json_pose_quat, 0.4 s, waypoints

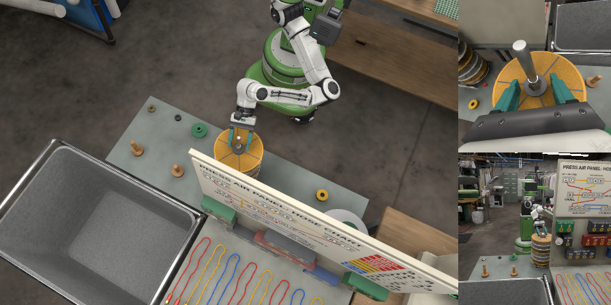R 898 53 301, 77 18 -62, 24 -97 0, 62. Base. Camera 1382 263 1548, -33 -17 -93, -44 90 -1
{"arm": {"position": [0.898, 0.053, 0.301], "rotation": [0.051, -0.893, -0.107, -0.435], "gripper": 0.062}, "base": [0.000, 0.000, 0.000]}

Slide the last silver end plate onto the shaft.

{"arm": {"position": [0.852, 0.086, 0.327], "rotation": [0.053, -0.892, -0.111, -0.434], "gripper": 0.068}}
